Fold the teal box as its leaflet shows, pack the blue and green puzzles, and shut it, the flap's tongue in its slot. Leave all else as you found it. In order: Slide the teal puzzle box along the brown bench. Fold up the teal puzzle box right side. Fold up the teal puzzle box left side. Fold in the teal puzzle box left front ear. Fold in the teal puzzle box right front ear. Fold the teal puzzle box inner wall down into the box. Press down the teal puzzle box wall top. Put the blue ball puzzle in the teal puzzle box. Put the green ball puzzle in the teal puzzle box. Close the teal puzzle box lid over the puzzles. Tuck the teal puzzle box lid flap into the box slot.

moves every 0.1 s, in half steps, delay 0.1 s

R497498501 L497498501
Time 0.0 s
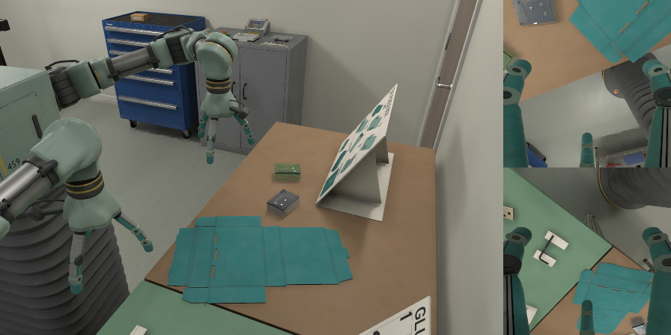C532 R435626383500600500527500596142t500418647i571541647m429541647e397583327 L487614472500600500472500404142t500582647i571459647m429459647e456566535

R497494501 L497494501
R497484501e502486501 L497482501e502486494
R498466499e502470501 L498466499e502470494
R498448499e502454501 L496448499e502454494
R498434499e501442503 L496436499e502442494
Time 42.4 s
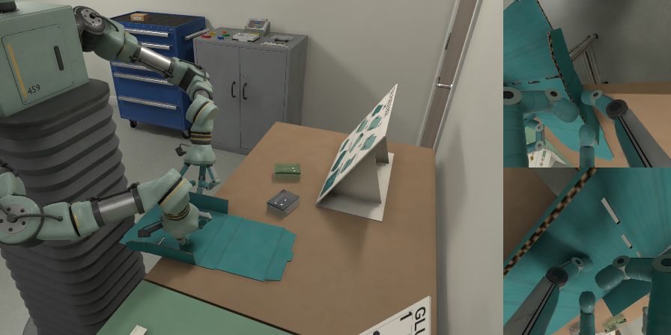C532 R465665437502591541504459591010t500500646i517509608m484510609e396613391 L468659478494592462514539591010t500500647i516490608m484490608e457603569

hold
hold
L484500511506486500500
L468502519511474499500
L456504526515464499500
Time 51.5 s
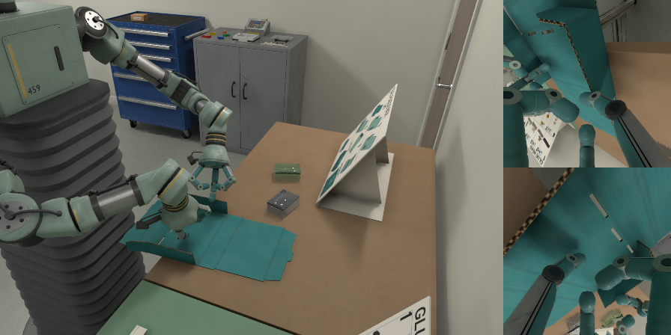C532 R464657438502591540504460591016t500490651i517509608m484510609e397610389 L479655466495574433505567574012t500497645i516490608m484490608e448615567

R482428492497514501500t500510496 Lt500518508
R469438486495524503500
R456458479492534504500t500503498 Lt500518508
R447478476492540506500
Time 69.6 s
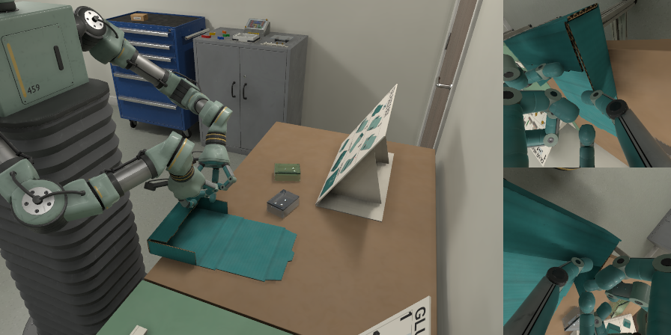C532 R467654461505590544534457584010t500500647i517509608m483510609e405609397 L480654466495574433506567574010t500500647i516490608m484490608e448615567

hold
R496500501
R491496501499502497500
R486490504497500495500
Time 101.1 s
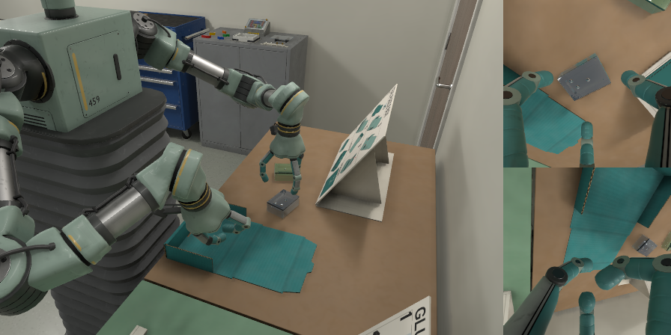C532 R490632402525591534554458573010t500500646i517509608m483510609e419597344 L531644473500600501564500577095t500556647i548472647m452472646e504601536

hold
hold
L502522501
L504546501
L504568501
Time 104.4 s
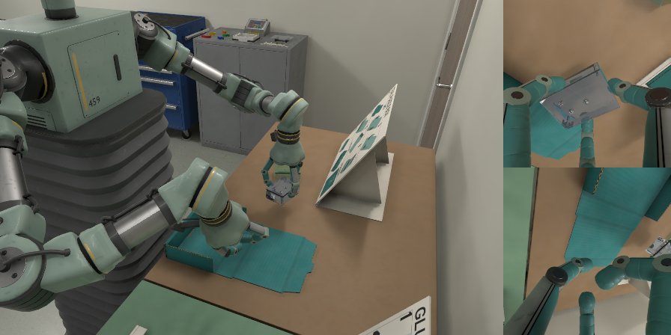C532 R499635397523590538549456575010t500500646i517509608m483510609e423598346 L531649472500600500566499575060t500537646i535481646m467481646e502605534

R571522464504486495500 L404460414499570502500e522478440
R571522462504486495500 L394480405499578502500
R571524464504486495500 L391490401499580502500
R571524464503486497500 L391496401500580500500i463519482e504498404
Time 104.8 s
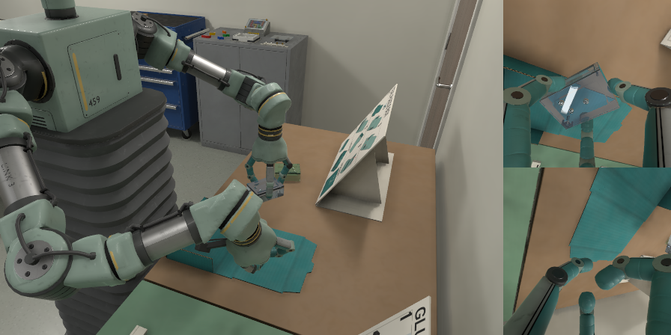C532 R513640391521588542541453578010t500500646i517509608m483510609e430599351 L516640458500600500590500544060t500537646i535481646m467481646e507599527

R573524465503486497500 L391496403500580500500
R567522467503486497500 L391498403500580500500
R547514479 L391498403500580500500e488500389
R522506490 L392502406500578500500
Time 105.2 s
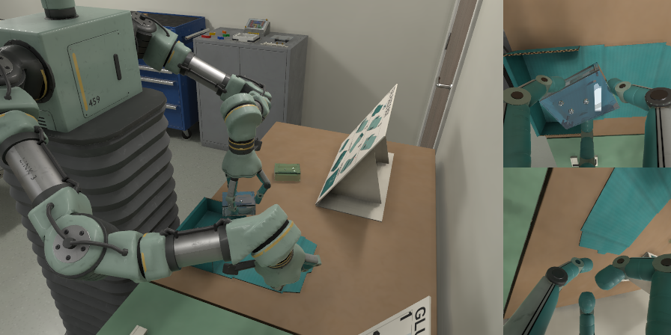C532 R524644385518587546534450580010t500500646i517509608m483510609e441598359 L499640442501600500600499500060t500537646i535481646m467481646e507599511

L403522416500564500500
L418542429499546502500
L445540455499526502500
L471524478m536517482
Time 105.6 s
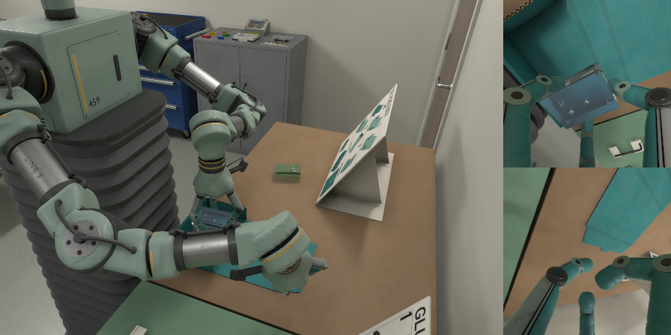C532 R526645384519587546532450580010t500500646i517509608m483510609e444597361 L484644428500600501594500466060t500537646i534481646m467481646e502602494

L491506495498504499500
hold
hold
hold
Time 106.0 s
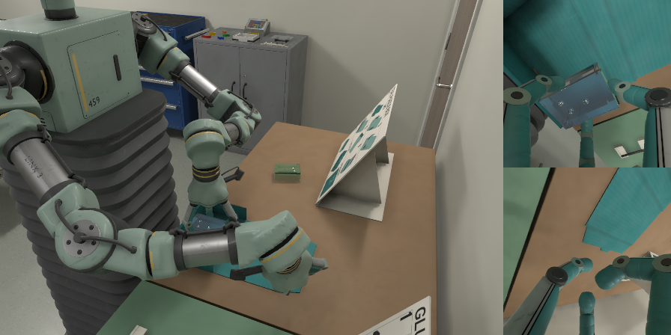C532 R526645384519587546533450580010t500500646i517509608m483510609e444597361 L482647426500600500593500463060t500537646i535480646m467481646e499605491

hold
Li462519481
R497496501
hold
hold
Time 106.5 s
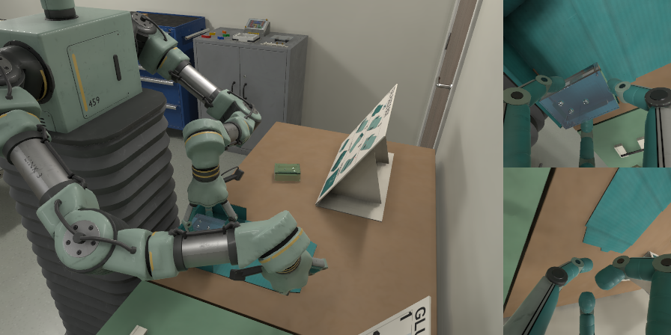C532 R526645384519587546533450580010t500500646i517509608m483510609e444597361 L482647426500600500593500463060t500536646i534480646m467481646e499606491

R497494503 L499514504
L497534503500502500500
R497496503 L495550503e460552508
L495552503e456556507
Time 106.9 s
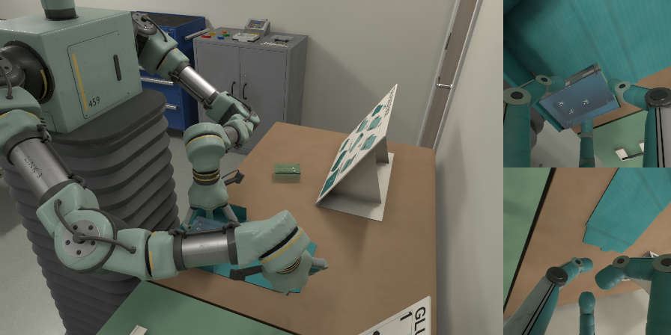C532 R526645384519587546533450580010t500500646i517509608m483510609e444597361 L482649426500600500593500463060t500536646i534480646m467481646e497607492

L495544503i462518481m537516482
L497534503
L497526501
L499522502t500481494i470515488m529513488
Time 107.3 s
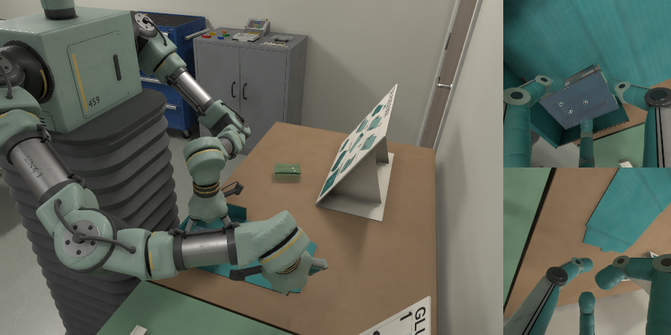C532 R526645384519587546533450580010t500500646i517509608m483510609e444597361 L481657426500600500592500462060t500536646i534480646m467480646e491615493

Lt500493499i489505498m511505498
L499506504t500501500i501500500m499500500
Lt500502500i501499500m498499500
Lt500503500i502499500m498499500
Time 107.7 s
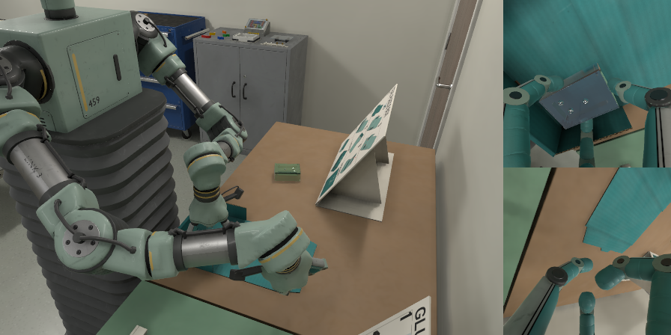C532 R526645384519587546533450580010t500500646i517509608m483510609e444597361 L481660426500600500592500462064t500538646i537479646m465480646e489618494

Lt500503500i502498500m497498500
Lt500507500i505497500m495497500
Li503498500m494497500
Lm494497500
Lm495498500
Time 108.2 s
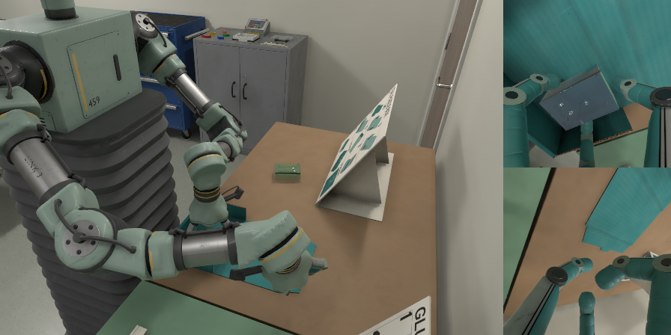C532 R526645384519587546533450580010t500500646i517509608m483510609e444597361 L481661426500600500592500462075t500545646i540477646m462477646e489618494

Lt500501501
hold
hold
L499476502
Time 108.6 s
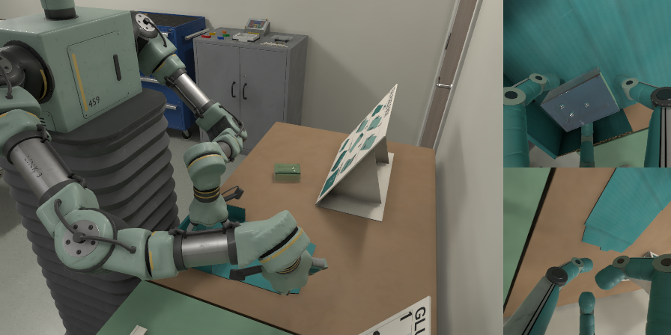C532 R526645384519587546533450580010t500500646i517509608m483510609e444597361 L481661426500600500592500462079t500547647i541477646m458476646e489618494

L497452501m499500500
L499418502
L502400507t500505500i504498500m497498500e562418484
L515398526t500509500i508496500m494496500e564416504
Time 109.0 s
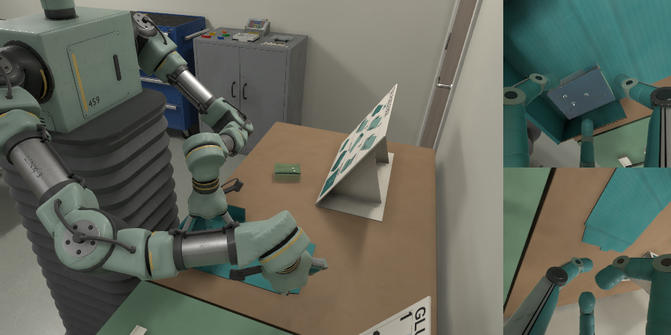C532 R526645384519587546533450580010t500500646i517509608m483510609e444597361 L481653426501600500592499462079t500547647i541476646m457476646e493613493

L528414549i507496500m495497500
L548444579500494500500
L561472598500490500500
L567492610499486502500e523496615
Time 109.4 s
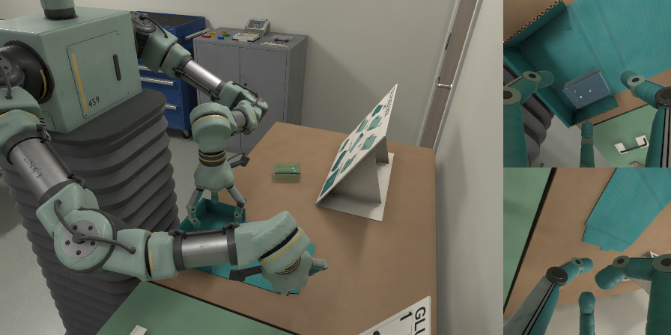C532 R526645383519587546533450580010t500500646i517509608m483510609e444597361 L486640434501600500593499463094t500555647i548473646m452473646e504600497

L570500613501486503500e511506619
L570504613502486501500e501510620
L572504614502486501500e495506618
L570504613500486500500e487506616
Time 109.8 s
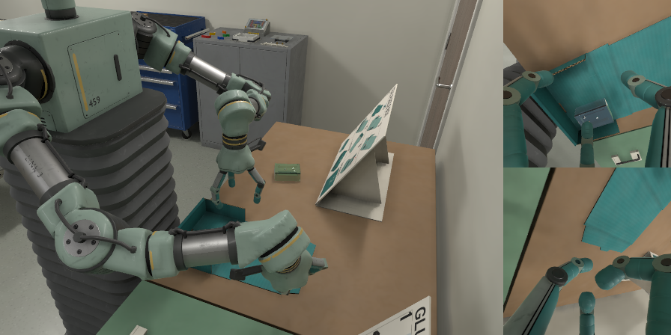C532 R526645384519587546533450580010t500500646i517509608m483510609e444597361 L497640450500600500595500470095t500555647i548472646m452473646e507600516

L570504613500484500500e482504612
L570504613501484498500e478504606
L572504614501484498500e474502599
L570504613501486498500e471500594
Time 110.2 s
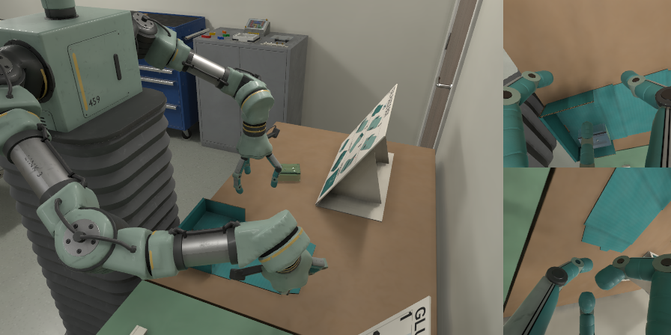C532 R526645384519587546533450580010t500500646i517509608m483510609e444597361 L510641470500600500598500479095t500555647i548472646m452473646e504601536

L570504613500486500500e470498585
L571504612500484500500e468498578
L571504612500484500500e467500569
L571504612501484498500e469498562
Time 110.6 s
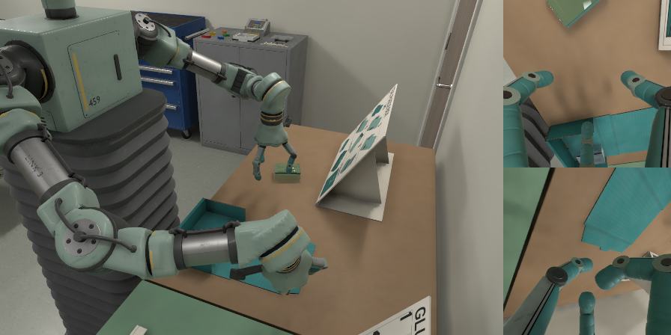C532 R526645384519587546533450580010t500500646i517509608m483510609e444597361 L521642486500600500599500486095t500555647i548472646m452473646e499600551

L570504613503486499500e472496554
L570504613503488499500e474496546
L566502606e478498535
L547500576
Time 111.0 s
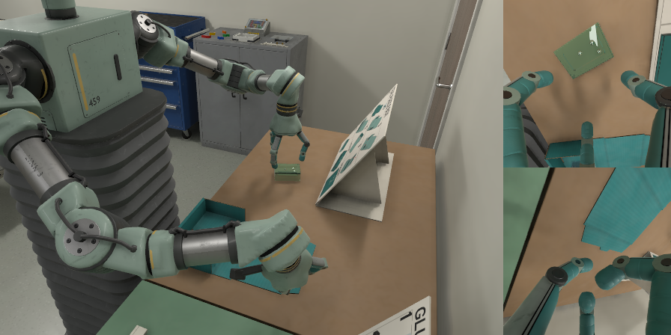C532 R526645384519587546533450580010t500500646i517509608m483510609e444597361 L533643505500600500600500495095t500555647i548472646m452473646e494600562

L524500542500498500500
hold
hold
L496496499
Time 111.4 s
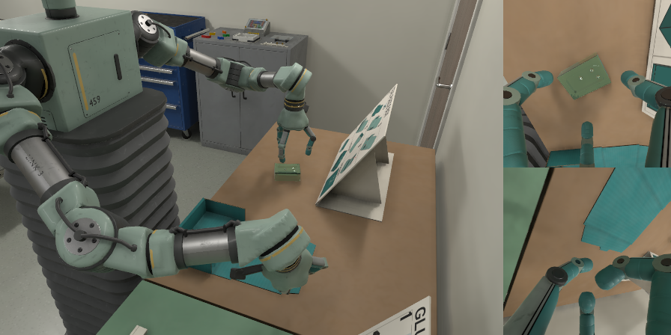C532 R526645384519587546533450580010t500500646i517509608m483510609e444597361 L539644515500600500600500496095t500555647i548472646m452473646e492599565

hold
L498510499501502498500
L501534498501506498500
L503558499
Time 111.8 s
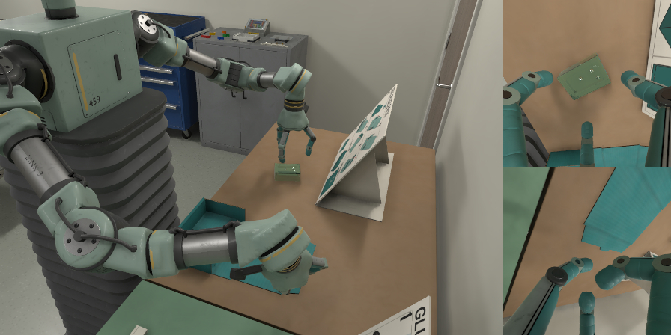C532 R526645384519587546533450580010t500500646i517509608m483510609e444597361 L539645515500600500600500496095t500555647i548472646m452473646e492599565

L501570498500506500500
L500568500t500499500i498501500m502501500
L498552499t500491500i488507500m512507500
L496536499t500497500i497502500m503502500
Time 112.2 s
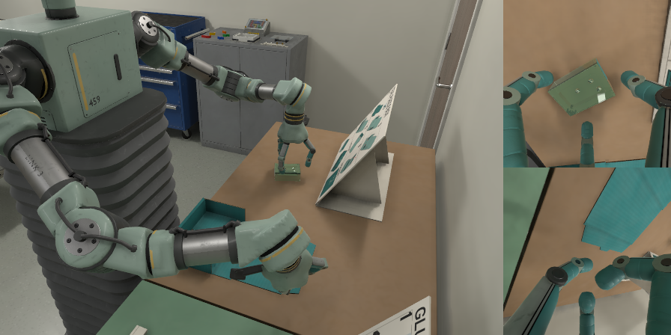C532 R526645384519587546533450580010t500500646i517509608m483510609e444597361 L540655514500600500600500493094t500555647i548472646m452473646e489606562

L496526501t500492499i490506499m510505499
L496518501t500501500i502499500m498498500
Lt500501500i503498500m497498500
L498502499
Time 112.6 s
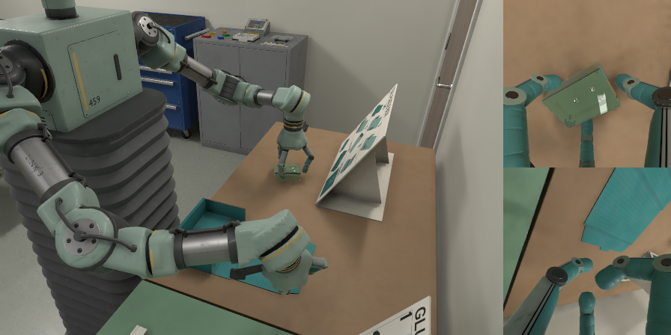C532 R526645384519587546533450580010t500500646i517509608m483510609e444597361 L540661514500600500600500493079t500549647i540477646m460476646e487610561

hold
Lt500495500i496502500m504503500
Lm504503500
Lt500495500m504503500
Lt500495500i496503500m504502500
